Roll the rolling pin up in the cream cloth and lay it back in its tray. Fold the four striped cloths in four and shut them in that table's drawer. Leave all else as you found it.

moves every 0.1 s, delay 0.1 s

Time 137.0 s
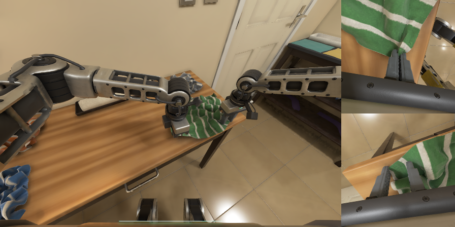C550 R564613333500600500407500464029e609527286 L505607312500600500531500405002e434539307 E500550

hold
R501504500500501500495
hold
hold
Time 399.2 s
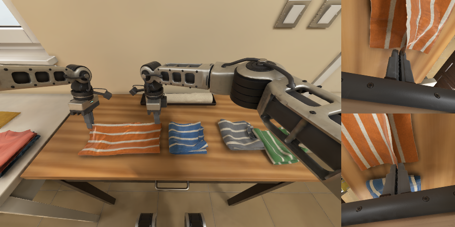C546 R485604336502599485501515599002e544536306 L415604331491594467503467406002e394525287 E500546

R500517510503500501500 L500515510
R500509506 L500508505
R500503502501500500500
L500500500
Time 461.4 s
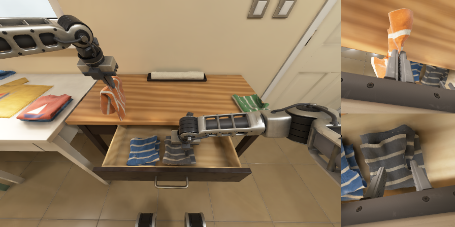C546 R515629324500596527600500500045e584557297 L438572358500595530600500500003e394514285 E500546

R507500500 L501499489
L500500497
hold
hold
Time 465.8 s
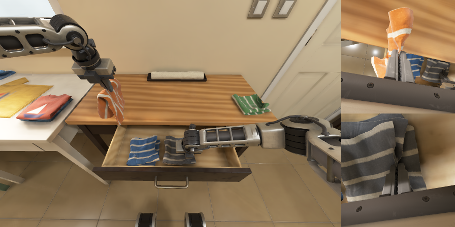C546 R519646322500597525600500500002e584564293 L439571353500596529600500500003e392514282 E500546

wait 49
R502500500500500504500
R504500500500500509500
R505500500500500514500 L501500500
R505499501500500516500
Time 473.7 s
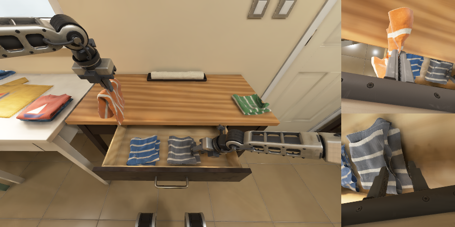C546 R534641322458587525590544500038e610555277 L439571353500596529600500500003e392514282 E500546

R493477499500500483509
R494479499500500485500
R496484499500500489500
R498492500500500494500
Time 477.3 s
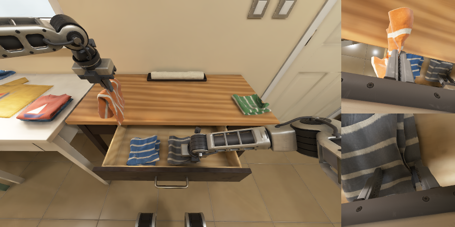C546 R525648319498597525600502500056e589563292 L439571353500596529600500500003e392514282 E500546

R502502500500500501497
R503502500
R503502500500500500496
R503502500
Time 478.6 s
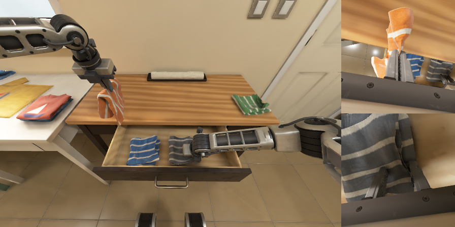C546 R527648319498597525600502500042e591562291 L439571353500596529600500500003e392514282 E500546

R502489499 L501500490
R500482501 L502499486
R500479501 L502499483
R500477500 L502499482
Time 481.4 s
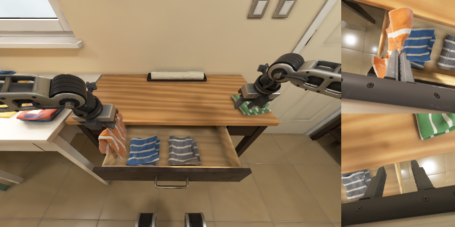C546 R580590349500595531600500500048e619532272 L443594323500596529600500500003e382522273 E500546

R526510540 L500516500
R523510537e483501522 L500515500
R521509534e482502521 L501513500e503501505
R517506529 L501509500e504500505
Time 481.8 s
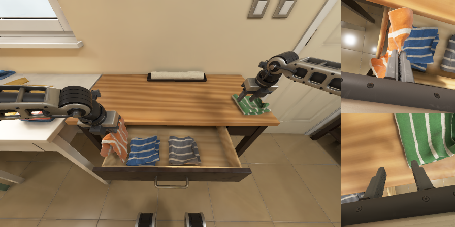C546 R591594366500595530600500500048e613533281 L443601323500596529600500500003e383525274 E500546

R512507521 L500506500
R506504511 L500505499
L500502500
hold
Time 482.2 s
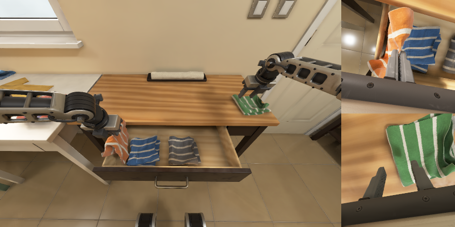C546 R597597376500595531600500500048e606536288 L443605323500596529600500500003e384526275 E500546

R500500500
hold
hold
hold
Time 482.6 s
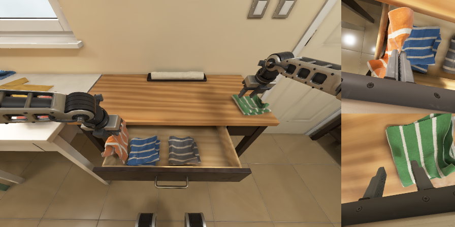C546 R597597376500595531600500500048e606536288 L443605323500596529600500500003e384526275 E500546

hold
R500502501 L501502500
R501504502 L503506500
R501506502 L504509501
R502506502500500500497 L505510501
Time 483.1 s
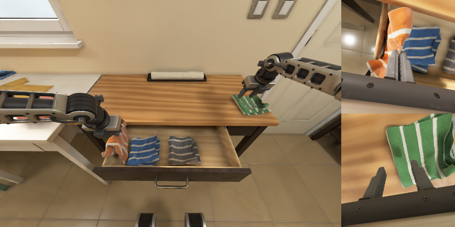C546 R597598376500595531600500500048e606536288 L444606323500596529600500500003e384527276 E500546

R501506503 L506510501
R501507503 L507511501
R501508503 L509511501
R501508502 L510511501
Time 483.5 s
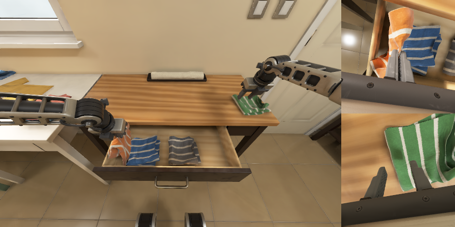C546 R597601377500595531600500500045e604538289 L447611323500596529600500500003e387529280 E500546

R501509502 L513512500
R500509502 L515513500
R500509502 L516513501
R500509502 L517513501e516505515
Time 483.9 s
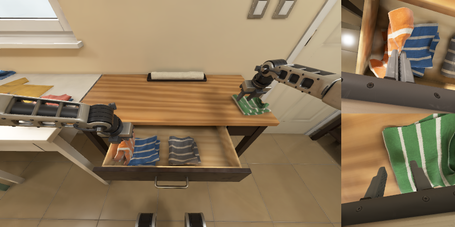C546 R598605378500595531600500500045e602540290 L452616324500596529600500500003e391532285 E500546

R501508501 L517514500
R500507501 L516514500
R500507500 L515515500
R500506500 L515516500
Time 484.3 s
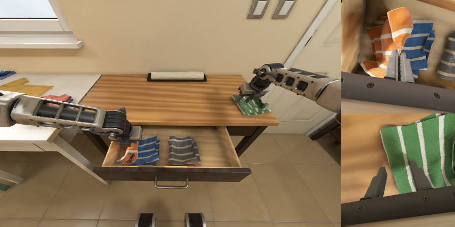C546 R598609379500595531600500500045e601541291 L460623324500596529600500500003e398536291 E500546

R500506500 L517517500
R500505500 L517518500
R500505500 L516519500
R500505500 L516519500
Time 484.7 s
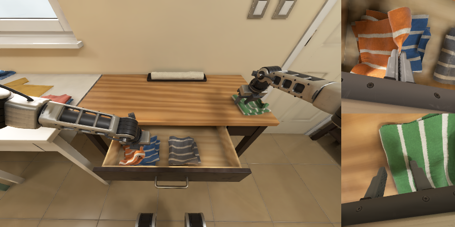C546 R598611379500595531600500500045e600543291 L468631324500596529600500500003e407544296 E500546

R500504500 L515517500
R500504500 L513515500e516510506
R500503500 L511512500
R500502500 L508509500
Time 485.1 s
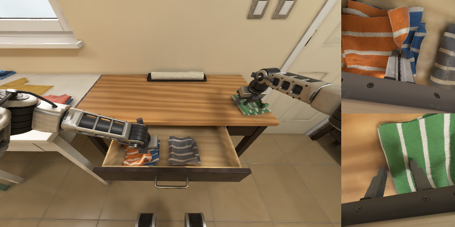C546 R598613379500595531600500500045e600544292 L473638324500596529600500500003e412548298 E500546

R500501500 L504504500
L501501500
hold
hold
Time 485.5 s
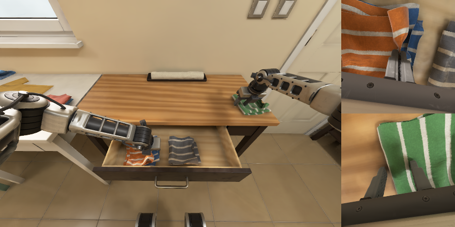C546 R598614379500595531600500500045e600544292 L476640324500596529600500500003e415549298 E500546

L500500500
R500501500
hold
R500502501
hold
R501502500500500500493
R502502500
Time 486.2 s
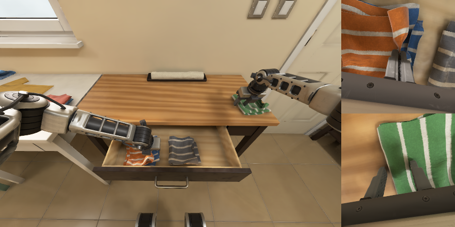C546 R598614379500595531600500500045e599544292 L476640324500596529600500500003e415549299 E500546

R503502500500500501491
R504502500
R504503500500500500492
R504503500
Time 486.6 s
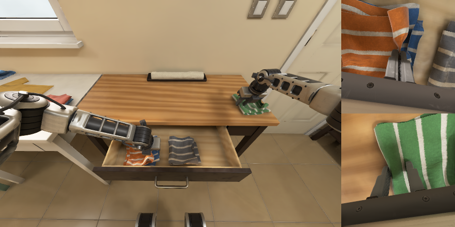C546 R599614379500595532600500500023e599544292 L476640324500596529600500500003e415549299 E500546

R504503500500500500493
R505504500
R504504499499500500493
R505504499
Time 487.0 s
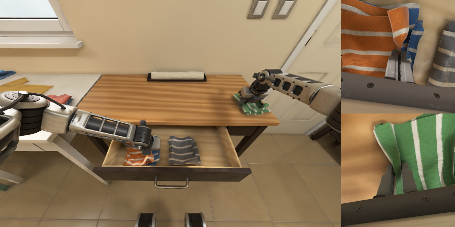C546 R601614380500595532600500500009e599544292 L476640324500596529600500500003e415549299 E500546

R505504499
R505504499
R505504499
hold
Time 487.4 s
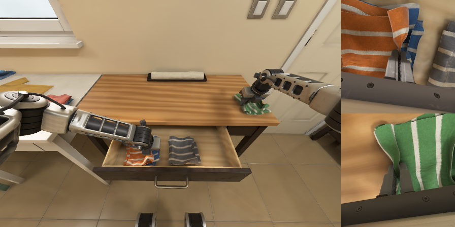C546 R602614379500595532600500500009e599545292 L476640324500596529600500500003e415549299 E500546

hold
R501503499
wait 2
R501498499 L501500500500500500511
R502493499 L502501500500500500525
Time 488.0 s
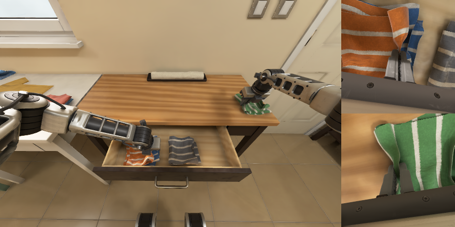C546 R602614379500595531600500500008e599544292 L476640324500596529600500500007e415549299 E500546

R501486500500500500495 L504501500
R500482500 L505500500
R502479500 L506500500
R503477500 L509499500
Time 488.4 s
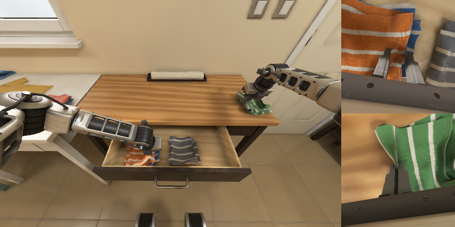C546 R603607379500595531600500500003e601542291 L477640324500596529600500500028e416550299 E500546

R504474500 L512497499
R505472500 L513496499
R505472500 L511495500
R503474499 L507493500500500500503
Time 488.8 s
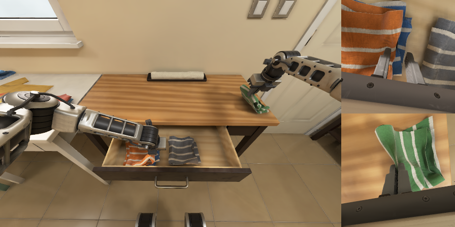C546 R605595379500595531600500500003e603537290 L482639324500596529600500500028e419550300 E500546

R500474497 L503489500
R498473495 L501485499
R495473492 L499480499e495485502
R493474489 L499475498e495483502
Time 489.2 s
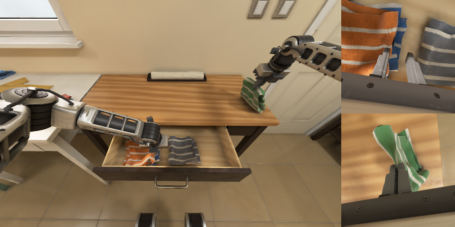C546 R604582377500595531600500500003e607530287 L484632323501596529600500500031e419546301 E500546

R491476486 L499471498e494483501
R489478484 L499469498500500500504e492482500
R488484482 L497470498e494480500
R488490481 L497471498e493482499
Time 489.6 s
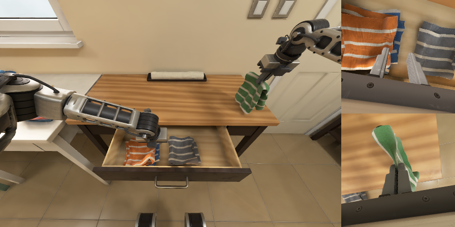C546 R600573371500595531600500500003e611527283 L483620323501596530600500500035e417540301 E500546

R487496479 L495473497e490485497
R484499475 L493475496e489485496
R480501470 L489476495
R478502465 L485476495499500500503
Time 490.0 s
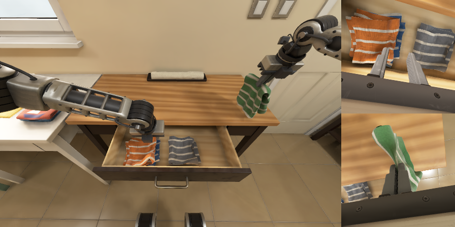C546 R593571360500595532600500500003e616526276 L480608321501596530600500500035e413533300 E500546

R476502463 L481476494
R475502462 L478476494
R475503463 L476478494
R476503466 L476479494
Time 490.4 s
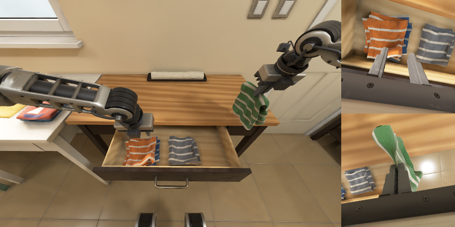C546 R582573342500595532600500500003e623527266 L470596318501596529600499500038e400525293 E500546

R478504471 L476481495
R480505477 L476483495500500500503e477489478
R484507483e501497497 L474484495
R486510486e500498500 L472485496
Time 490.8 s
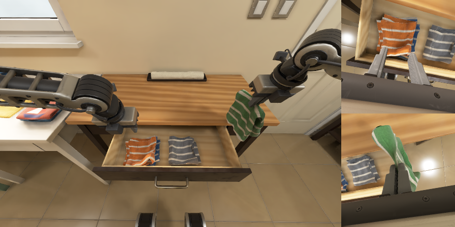C546 R573575331500595531600500500003e624527263 L459588316501596529600499499041e390521282 E500546

R486514488 L468486496
R487520490 L466487496
R488523491 L465487496
R489523491 L465488497
